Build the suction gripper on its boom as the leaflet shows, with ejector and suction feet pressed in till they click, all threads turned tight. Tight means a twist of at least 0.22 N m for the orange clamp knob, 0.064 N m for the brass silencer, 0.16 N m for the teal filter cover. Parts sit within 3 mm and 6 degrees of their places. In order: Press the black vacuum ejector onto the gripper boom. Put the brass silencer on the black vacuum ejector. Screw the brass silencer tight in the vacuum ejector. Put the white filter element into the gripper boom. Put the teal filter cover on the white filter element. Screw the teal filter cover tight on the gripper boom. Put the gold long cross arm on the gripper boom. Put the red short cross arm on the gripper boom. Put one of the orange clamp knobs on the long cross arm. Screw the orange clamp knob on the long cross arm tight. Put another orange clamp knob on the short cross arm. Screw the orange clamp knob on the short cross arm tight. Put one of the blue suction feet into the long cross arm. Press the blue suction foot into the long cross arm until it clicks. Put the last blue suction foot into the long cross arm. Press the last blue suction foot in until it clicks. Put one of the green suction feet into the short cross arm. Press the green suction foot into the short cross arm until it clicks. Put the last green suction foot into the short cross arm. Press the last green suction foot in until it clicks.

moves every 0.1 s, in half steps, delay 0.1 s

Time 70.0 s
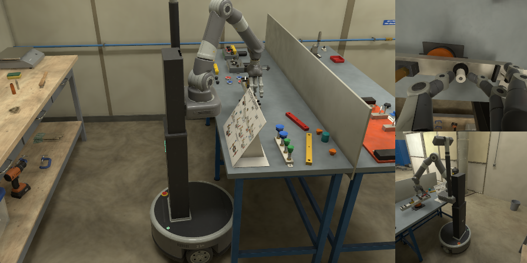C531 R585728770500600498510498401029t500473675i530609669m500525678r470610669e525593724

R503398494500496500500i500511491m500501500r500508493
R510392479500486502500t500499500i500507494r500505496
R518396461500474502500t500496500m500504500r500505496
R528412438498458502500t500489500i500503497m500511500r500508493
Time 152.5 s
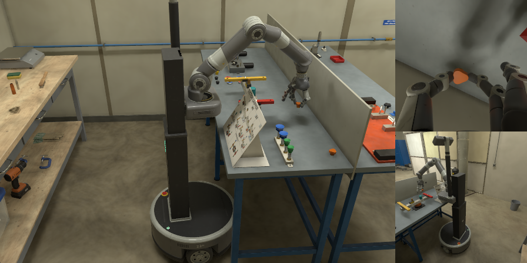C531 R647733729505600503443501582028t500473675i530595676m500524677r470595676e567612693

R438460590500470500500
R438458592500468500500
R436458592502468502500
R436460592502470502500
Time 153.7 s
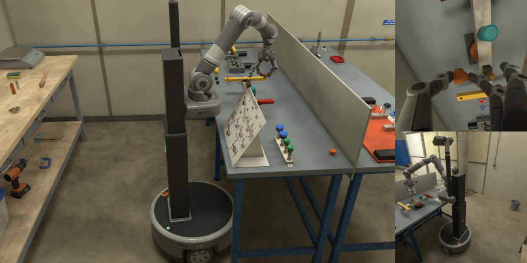C531 R605712792500600506401499515028t500473675i530595676m500524677r470595676e555604712

R442518601502446500500
R442524601502444500500
R443528599500444500500
R446528594500446500500
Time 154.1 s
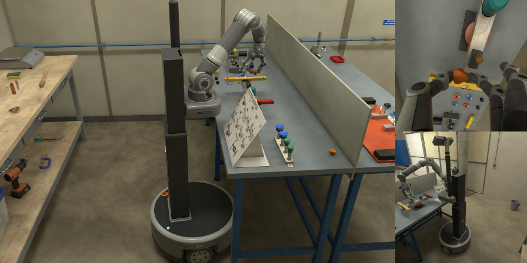C531 R590716817497600505405499468028t500473675i530595676m500524677r470595676e562614728

R452526584502450500500
R467526559502464498500
R482526531502482498500
R492516511502494500500
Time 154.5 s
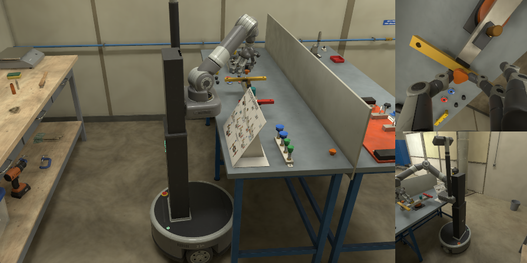C531 R581723833496600504421499439028t500473675i530595676m500524677r470595676e563622739

R498504502502498500500
hold
hold
hold
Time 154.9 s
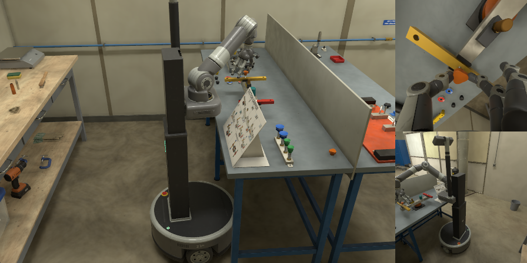C531 R580724834496600504422499437028t500473675i530595676m500524677r470595676e564623740

R502502500
R502504500
R500504500
R500504500
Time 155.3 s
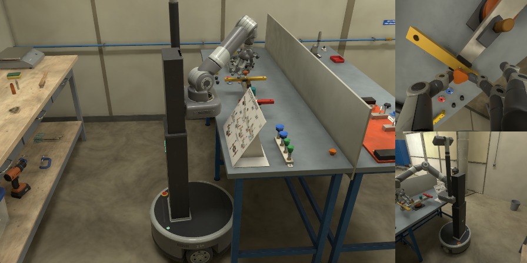C531 R580725834495600505422499438028t500473675i530595676m500524677r470595676e564623740

R500508500
R500510500
R500512498
R500510498
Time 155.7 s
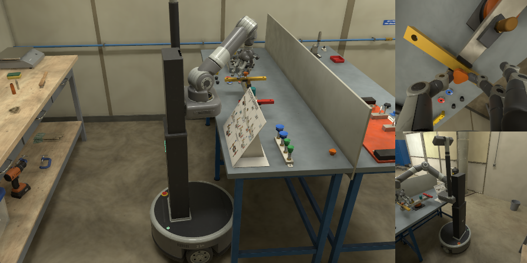C531 R580727834495600504422499438028t500473675i530595676m500524677r470595676e564624740

R500510500
R500510500
hold
R500500500
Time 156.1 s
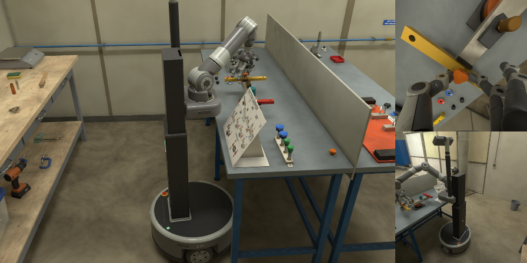C531 R580728834495600505422499438028t500473675i530595676m500524677r470595676e565624740

hold
hold
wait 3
R500500500500540500500e478484508
R500500502500580500500
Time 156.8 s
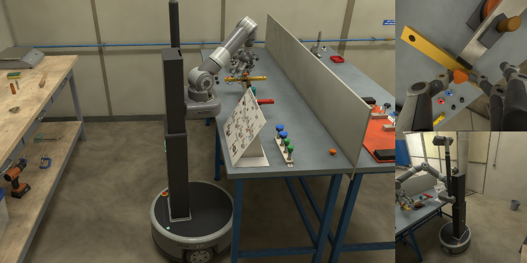C531 R580728834495600505419499441028t500473675i530595676m500524677r470595676e563623741

R498500502500592498500
R500500502500592500500
R500500502500592500500
R500500502500594500500
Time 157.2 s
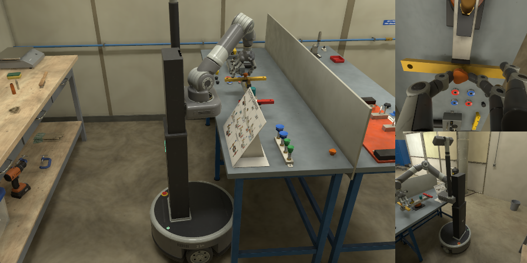C531 R580728834499600506400499507028t500473675i530595676m500524677r470595676e556619743

R500500502500596500500
R500500502500596498500
R500500502500598498500
R502500502500598500500
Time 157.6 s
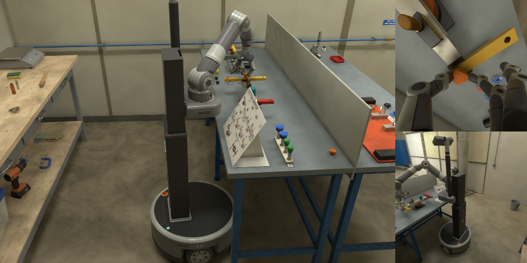C531 R580728835504600505432499573028t500473675i530595676m500524677r470595676e549616747

R502500502500600500500
R502500502500602500500
R502500502500604500500
R502500500500606500500
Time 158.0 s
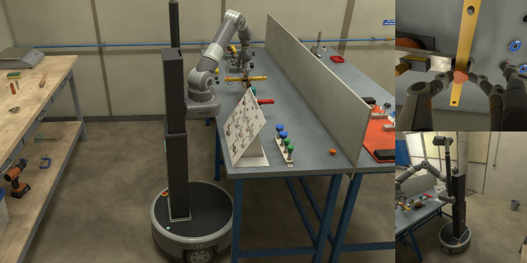C531 R581728835506600501503499600028t500473675i530595676m500524677r470595676e544616752

R502500500500608500500
R502500500500610500500
R502500500500610500500
R502500500500612500500
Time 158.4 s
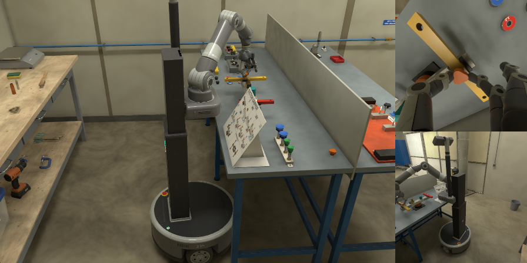C531 R581728835505600496569499572028t500473675i530595676m500524677r470595676e540617756

R502500498500612500500
R502500498500610500500
R500502498500610500500
R500500498500612500500
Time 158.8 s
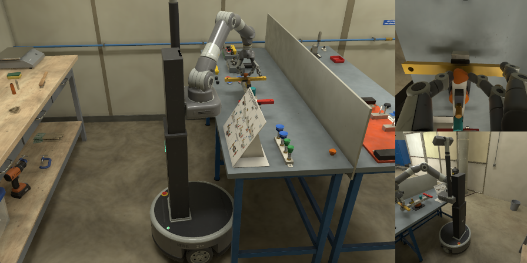C531 R582728834500600494599499483028t500473675i530595676m500524677r470595676e536619761

R500500498500612500500
R500502498500594500500t500516494m500474490
R500500500500550500500t500503499m500495499
Rt500499500m500501500
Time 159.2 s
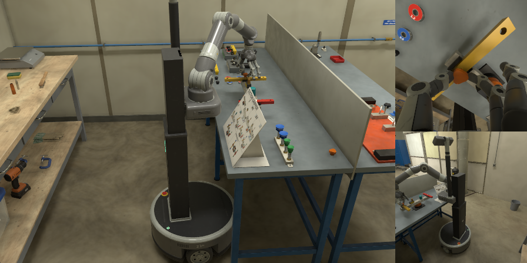C531 R581728834495600495561499421029t500472675i530595676m500524677r470595676e533620763

Rt500498500m500502500
Rt500497500m500502500
Rt500493500i500505497m500506500r500505497
R500502500502482500500t500491500i500516491m500509500r500516491
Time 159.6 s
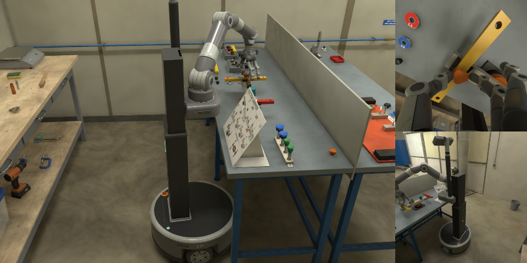C531 R582728834495600495560499420037t500469675i530595676m500529678r470596675e533620763

R500500500502440498500i500517491r500520488
R500498500503406496500t500496501i500521487r500517490
R498498502504394499500i500515489r500512492
R498500500504392501500i500510492r500509493
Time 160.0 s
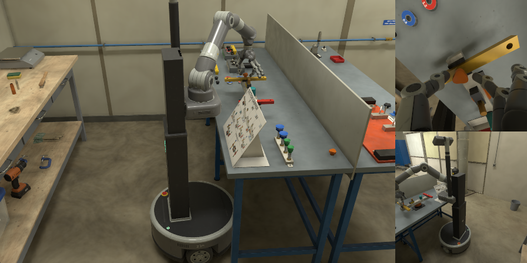C531 R581728834499600496592499460051t500462676i530617664m500536678r470617664e534619761

R500502500504392501500i500505495r500506495
R500500500504392501500i500503497
R498498500504394501500r500502498
R498498500502398502500
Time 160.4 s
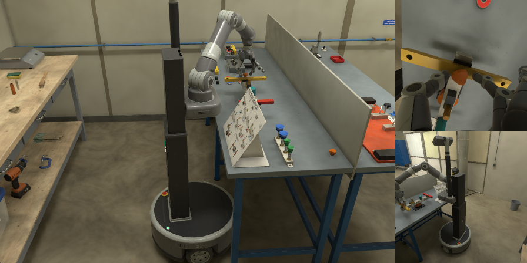C531 R581729835501600499591500542052t500462676i530624657m500537678r470624657e539617757

R500500500500398502500
R500502500500398502500i500501500r500503497
R500500500500398500500
R500498498500398500500
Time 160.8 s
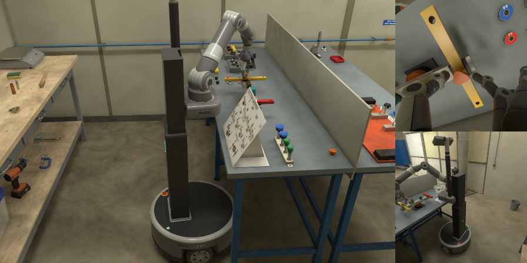C531 R581729835500600500524500597052t500462676i530625656m500537678r470622660e546618752

R498500500500398500500
R498500500500398500500
R498500500500398500500
R498500500500398500500
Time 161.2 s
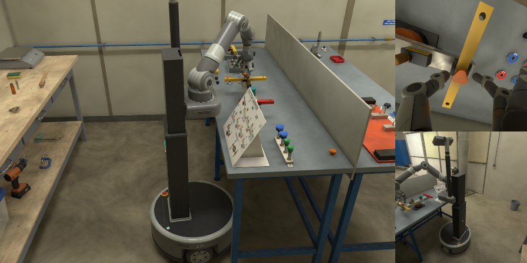C531 R581728835500600500447500585052t500462676i530625657m500537678r470622660e551619749

R498500500500398500500
R498500500498398500500
R498500498498396500500
R498500498500398500500t500501500r500503497
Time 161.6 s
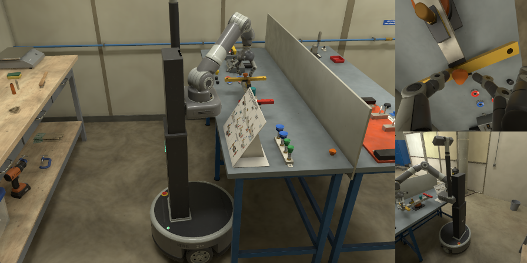C531 R580728835500600500402500521052t500462676i530625657m500537678r470622660e555621747

R498500500500426500500t500510500m500492501
R500500500500468500500t500512500m500489501
Rt500512500m500489500r500503497
Rt500506500m500494500
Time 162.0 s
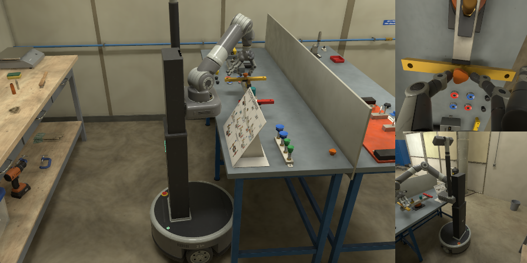C531 R580728835500600500401500487033t500471676i530625657m500527678r470621660e557621746

Rt500501500
R498500498500500500500t500510497i500498502m500484495r500502498
Rt500518493i500494505m500472489r500498501
R500500500500528500500t500522491i500492507m500468486r500494504
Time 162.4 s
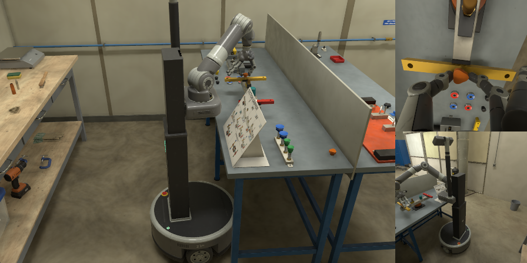C531 R580729835500600500401500487030t500472676i530624658m500525678r470620661e557621746

R500500500500570500500t500521492i500492506m500471488r500493505
R500498502500596500500i500492506r500496503
R500498502500604500500i500492506r500499501
R500498502500606500500i500492505
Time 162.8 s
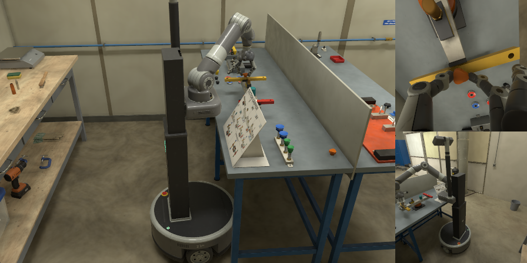C531 R581729835500600500413500550028t500473676i530613667m500525678r470608671e553620748

R500498502500606500500i500492505r500501499
R500498502500604500500i500493504
R500498502500602500500i500493504
R500498502502602500500i500494503r500497502
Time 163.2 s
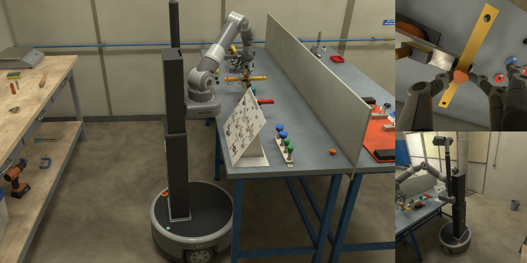C531 R581729835500600499476501597028t500473676i530604672m500525678r470608670e549619751

R500498502502604498500i500495503r500495503
R500498502500604500500i500496502
R502498502500604500500
R502498502500602500500
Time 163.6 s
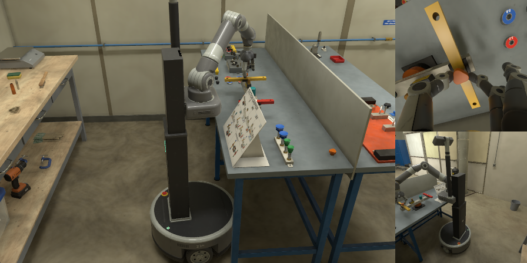C531 R582729835500600500554500584028t500473676i530598675m500525678r470604673e544618754

R500498500500602500500i500498501r500498501
R500498500500604500500
R500498500500606498500
R500498500500608498500i500499500r500498501
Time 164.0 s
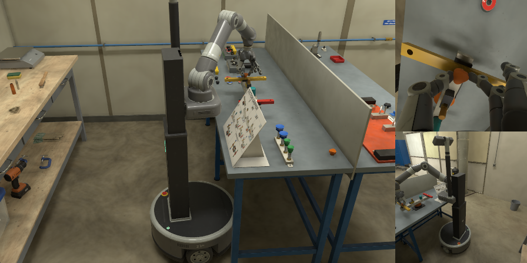C531 R582729834500600499595501530028t500473676i530596676m500525678r470602673e540617756

R500498500500608500500
R500498500502608500500
R500498500500608498500i500499500r500498501
R500498500500604500500t500516494m500476491
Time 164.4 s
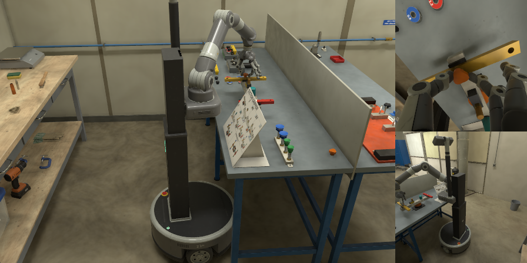C531 R581729834500600500586500449028t500473676i530595676m500525678r470601674e534616759

R500498500500566500500t500506498m500491497r500499500
R502498500500522498500t500499500i500501500m500501500r500501499
Rt500498500m500502500
Rt500497500m500502500
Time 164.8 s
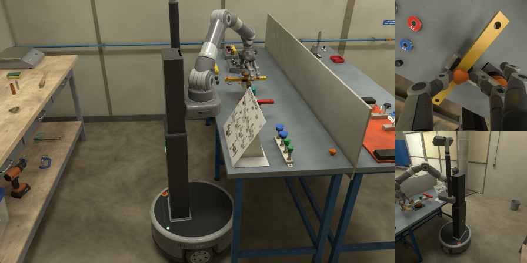C531 R581729834500600500559500420033t500471676i530596676m500527678r470600674e530617761

Rt500496500m500503500r500501500
R500500500500494500500t500490500i500513493m500509500r500511494
R500500500500458500500i500517490m500508500r500516490
R500500502500416502500t500494500i500522486r500514490
